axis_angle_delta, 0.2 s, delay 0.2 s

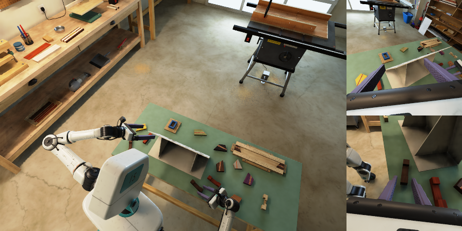R 462 -197 25, 9 70 -71, 99 -13 -1, 47. L 450 254 306, 76 -36 -54, -22 -92 31, 128. Base. Camera 14 -261 1349, 49 36 -80, 62 -78 3

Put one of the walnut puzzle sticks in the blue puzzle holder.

right position: 0.1 0.5 -0.5; rotation: -0.38 -0.73 -0.57 0.1
left position: 0.0 0.0 0.0
